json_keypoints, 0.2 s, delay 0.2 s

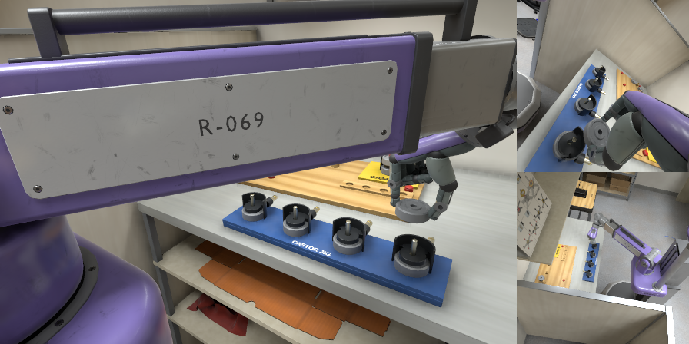R 505 -235 116, 1 0 -100, 22 98 0, 23, tips 14 15 122, 14 72 123, 7 33 70, -8 29 64, -17 31 57. Base. Camera 28 -292 365, 75 54 -39, 57 -82 -7
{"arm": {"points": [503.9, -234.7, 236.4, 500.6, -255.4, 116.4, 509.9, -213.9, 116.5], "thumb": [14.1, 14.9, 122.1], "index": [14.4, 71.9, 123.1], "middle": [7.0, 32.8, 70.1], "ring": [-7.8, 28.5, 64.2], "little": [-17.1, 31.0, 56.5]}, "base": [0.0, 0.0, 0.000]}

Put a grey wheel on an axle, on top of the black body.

{"arm": {"points": [499.3, -239.1, 235.0, 496.8, -252.7, 115.0, 502.2, -226.1, 115.0], "thumb": [15.2, 37.8, 116.1], "index": [17.9, 46.1, 117.1], "middle": [7.0, 32.8, 69.8], "ring": [-7.9, 28.6, 62.9], "little": [-16.7, 31.0, 57.1]}, "base": [-0.1, 0.0, 0.000]}
